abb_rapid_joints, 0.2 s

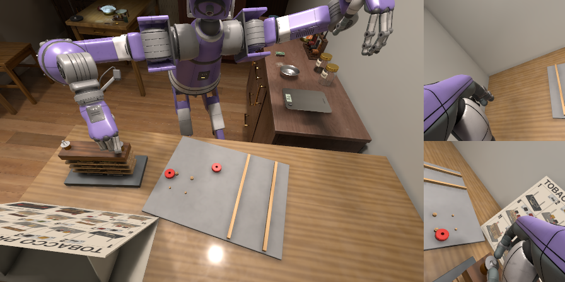R joints 146 101 -96 129 85 -71 19, 412 -364 969, 0 0 -100, 99 17 0, 8, tips 18 30 107, 18 62 108, 7 44 67, -10 42 60. L joints 161 67 -71 106 96 -109 40, 419 300 1215, 0 0 -100, -100 0 0, 96, tips 15 12 123, 21 -106 124, 4 -106 125, -13 -107 122. Torso joints 333. Base. Camera 837 -228 1438, -61 22 -76, 29 96 4
T_ROB_R: MoveAbsJ [146.2,100.7,-96.3,128.6,85.1,-70.9,19.5], vmax, fine, tool0;
T_ROB_R: g_MoveTo 8.4;
T_ROB_R: Set_thumb [17.5,29.7,107.1];
T_ROB_R: Set_index [18.1,61.9,108.2];
T_ROB_R: Set_middle [6.6,44.2,67.4];
T_ROB_R: Set_ring [-9.7,41.9,60.0];
T_ROB_L: MoveAbsJ [160.8,66.8,-70.8,106.0,96.1,-109.2,40.4], vmax, fine, tool0;
T_ROB_L: g_MoveTo 96.0;
T_ROB_L: Set_thumb [15.1,12.0,123.1];
T_ROB_L: Set_index [21.1,-105.7,124.2];
T_ROB_L: Set_middle [4.0,-106.2,125.3];
T_ROB_L: Set_ring [-12.5,-106.9,121.5];
Set_torso [333.5];
Set_base [0.0,0.0,0.0];

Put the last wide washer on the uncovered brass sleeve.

T_ROB_R: MoveAbsJ [145.7,101.0,-96.7,128.8,84.6,-70.1,19.5], vmax, fine, tool0;
T_ROB_R: g_MoveTo 5.1;
T_ROB_R: Set_thumb [17.5,31.4,105.9];
T_ROB_R: Set_index [18.6,57.4,106.0];
T_ROB_R: Set_middle [6.6,44.2,67.5];
T_ROB_R: Set_ring [-9.7,41.9,60.1];
Set_base [-0.2,-0.1,0.0];
